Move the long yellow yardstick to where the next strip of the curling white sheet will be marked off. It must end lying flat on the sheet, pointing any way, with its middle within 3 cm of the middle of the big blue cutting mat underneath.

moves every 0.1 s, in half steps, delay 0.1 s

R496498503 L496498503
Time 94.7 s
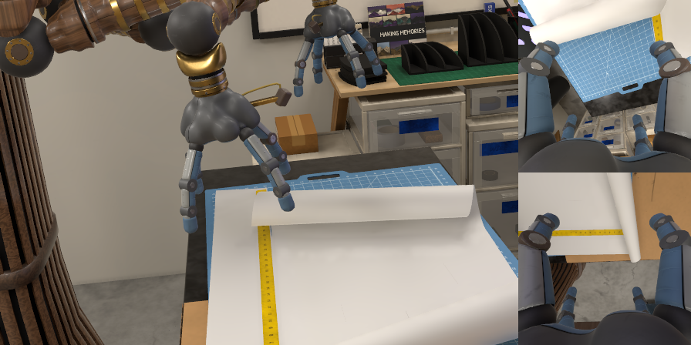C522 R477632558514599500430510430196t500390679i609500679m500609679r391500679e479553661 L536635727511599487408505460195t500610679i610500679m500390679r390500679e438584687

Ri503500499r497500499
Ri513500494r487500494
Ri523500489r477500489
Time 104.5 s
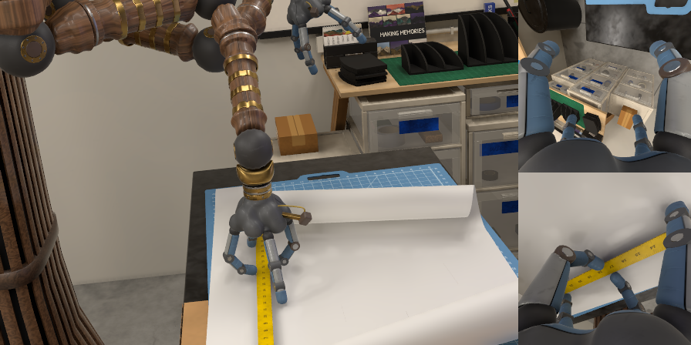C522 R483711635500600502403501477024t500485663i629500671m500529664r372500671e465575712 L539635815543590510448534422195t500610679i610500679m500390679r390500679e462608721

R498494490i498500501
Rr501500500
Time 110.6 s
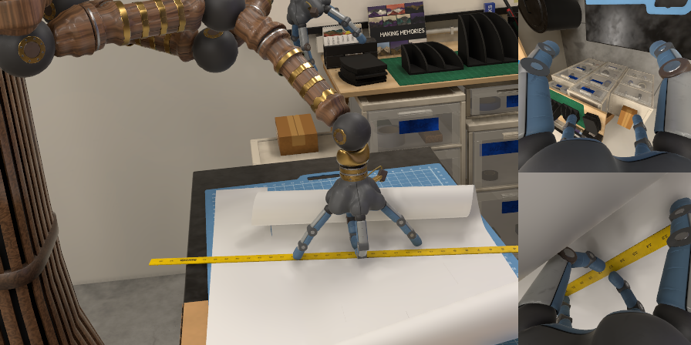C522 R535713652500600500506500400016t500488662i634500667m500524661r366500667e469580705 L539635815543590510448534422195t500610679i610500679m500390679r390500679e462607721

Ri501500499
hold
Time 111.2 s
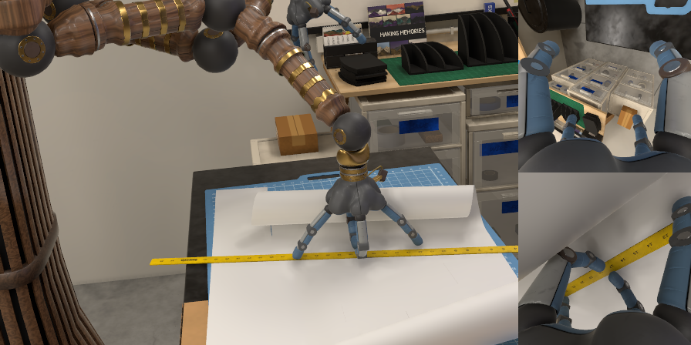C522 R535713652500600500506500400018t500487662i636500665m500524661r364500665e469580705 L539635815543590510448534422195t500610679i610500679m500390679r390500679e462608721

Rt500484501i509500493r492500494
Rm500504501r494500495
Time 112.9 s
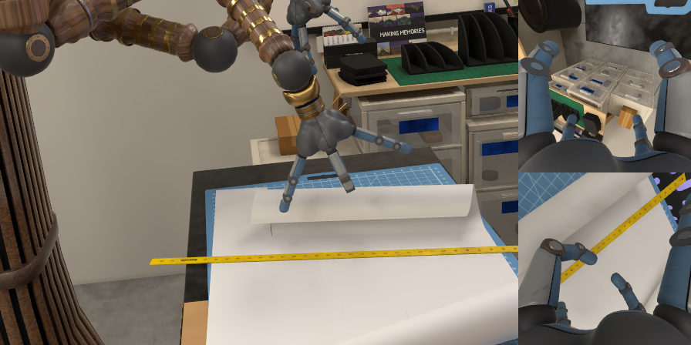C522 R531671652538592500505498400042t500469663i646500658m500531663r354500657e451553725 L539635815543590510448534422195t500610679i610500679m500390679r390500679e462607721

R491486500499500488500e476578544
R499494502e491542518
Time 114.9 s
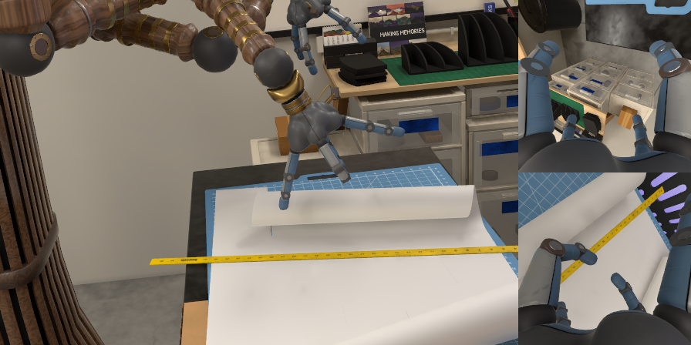C522 R530667652547588499505497400042t500469663i646500658m500531663r354500657e445565734 L539635815543590510448534422195t500610679i610500679m500390679r390500679e462607721

done
